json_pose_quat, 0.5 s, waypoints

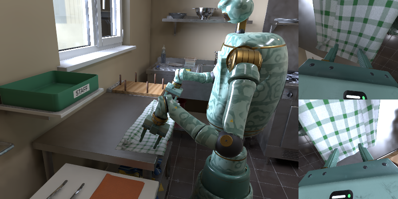R 404 -279 897, 35 1 -94, 94 0 35, 61. L 403 287 897, 34 -1 -94, -94 0 -34, 59. Base. Camera 204 1117 1413, 22 -91 -34, -97 -24 3
{"right": {"position": [0.404, -0.279, 0.897], "rotation": [0.122, 0.697, 0.695, 0.129], "gripper": 0.061}, "left": {"position": [0.403, 0.287, 0.897], "rotation": [0.121, -0.694, 0.698, -0.126], "gripper": 0.059}, "base": [0.000, 0.000, 0.000]}

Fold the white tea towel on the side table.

{"right": {"position": [0.393, -0.280, 0.895], "rotation": [0.122, 0.696, 0.697, 0.124]}, "left": {"position": [0.397, 0.288, 0.893], "rotation": [0.120, -0.695, 0.698, -0.125], "gripper": 0.060}}
